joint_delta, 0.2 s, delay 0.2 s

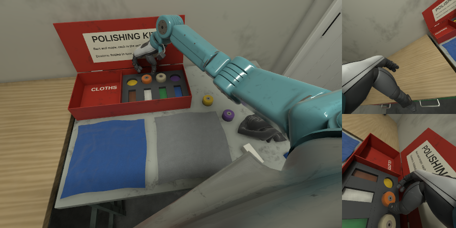R joints 59 23 -31 56 56 -67 -31, 648 -237 923, 0 0 -100, 79 62 0, 47, tips 15 16 124, 21 77 125, 4 78 125. L joints 65 117 -38 123 105 -66 16, 334 459 1198, 0 0 -100, -100 0 0, 96, tips 15 12 123, 21 -106 124, 4 -106 125. Torso joints 344. Base. Head -31 54. Camera 118 -38 1390, 50 -30 -81, -52 -85 0

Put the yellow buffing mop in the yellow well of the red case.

R406613543733495434644504t500498500i500502500m500502500 L500500500500500500500500 B500500500 E501500
